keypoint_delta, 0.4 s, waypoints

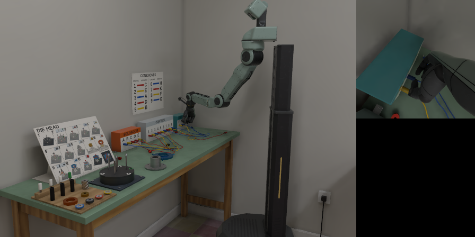R 51 526 2708, -42 90 -14, 45 34 83, 9, tips 22 36 128, 24 77 130, 8 52 88, -13 49 79. Base. Camera 586, 0 18 98, 100 0 0

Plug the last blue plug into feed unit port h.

R520478489501501502497498495t500500500i500500500m500500502r500500501 B500500500
